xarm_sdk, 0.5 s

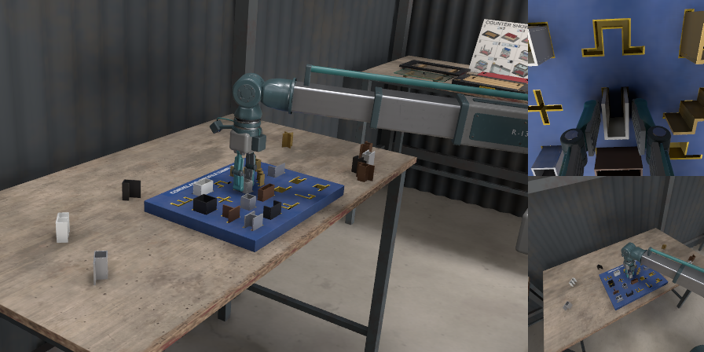R 770 316 900, 0 0 -100, -2 -100 0, 31. Base. Camera -9 1518 1465, 48 -80 -36, -84 -53 6
arm.set_servo_cartesian([770.4, 315.7, 900.2, -179.8, 0.0, -0.9])
arm.set_gripper_position(274)
base.move(0.0, 0.0, 0.0)

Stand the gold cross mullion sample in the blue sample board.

arm.set_servo_cartesian([772.8, 310.0, 956.9, -179.8, 0.0, -0.9])
